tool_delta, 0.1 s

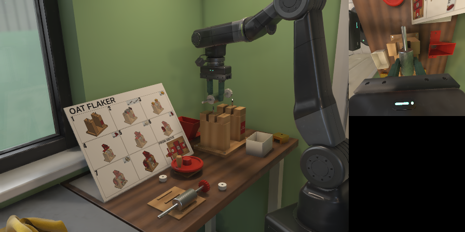R 144 295 1161, 0 100 -1, -75 0 66, 36. Base. Camera 503, -1 30 95, 100 5 0

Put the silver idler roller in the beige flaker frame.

R467509523500499500490 B500500500
